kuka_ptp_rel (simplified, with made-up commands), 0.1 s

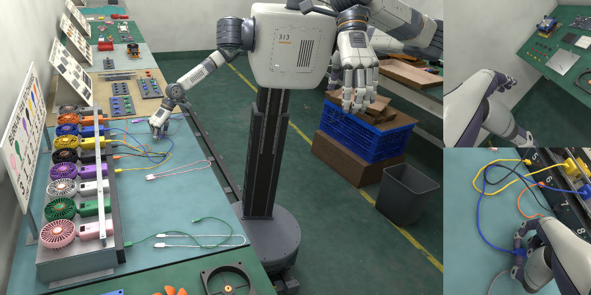R joints -67 -7 51 110 71 -29 -36, -19 -505 -4, -2 -3 -100, 77 -64 1, 0, tips 14 36 105, 24 59 108, 6 44 63, -10 42 56, -22 41 52. L joints 104 12 -74 81 66 -97 64, 607 -14 498, 0 0 -100, -100 0 0, 96, tips 15 12 123, 21 -106 124, 4 -106 125, -13 -107 122, -28 -104 102. Torso joints 792. Base. Camera 1285 -321 791, -84 6 -54, 4 100 5

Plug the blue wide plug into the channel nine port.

R: PTP_REL {A1 -0.18, A2 -0.42, A3 0.49, A4 0.63, A5 0.04, A6 -0.51, A7 0.00}
R: GRIP(0.0)
R: SET_index({index_x 0.2, index_y -1.9, index_z -1.7})
L: PTP_REL {A1 -0.02, A2 0.18, A3 0.05, A4 0.16, A5 0.03, A6 0.00, A7 -0.01}
